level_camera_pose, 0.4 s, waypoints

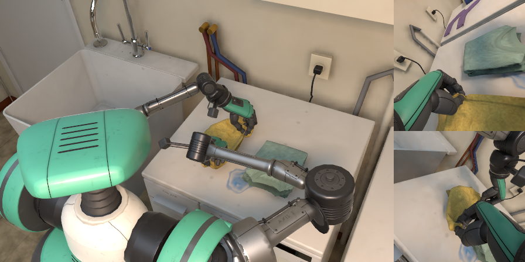R -47 914 753, 1 100 0, 26 -1 97, 0, tips 16 48 121, 19 60 126, 4 55 124, -12 53 122, -28 55 109. L 67 930 895, 1 100 0, -100 1 4, 0, tips 15 -48 120, 21 -56 125, 3 -57 124, -12 -53 121, -27 -55 109. Base. Camera 1831, -6 71 70, 100 9 0
R488729438501600500526499597000t500500500i500500500m500500500r500500500l500500500 L517733474501600500400501504000t500500500i500500500m500500500r500500500l500500500 B500500500

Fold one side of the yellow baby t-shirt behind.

R487721438501600504522496598000t502522488i500480492m500494497 L513721476504600500400504500000t504479488i499515494m501508497
